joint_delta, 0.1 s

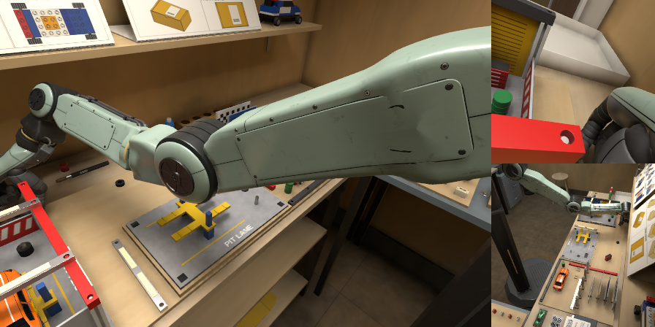R joints 31 50 45 33 -75 -49, 761 -270 829, -4 13 -99, 96 29 0, 6, tips 22 37 129, 24 72 131, 8 53 80, -14 50 71. Torso joints 585. Base. Camera 326 148 1292, -6 -82 -57, -100 2 8

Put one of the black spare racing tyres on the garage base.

R537478545508459482494t501504498i501496498m500500499r500501499 B500500500
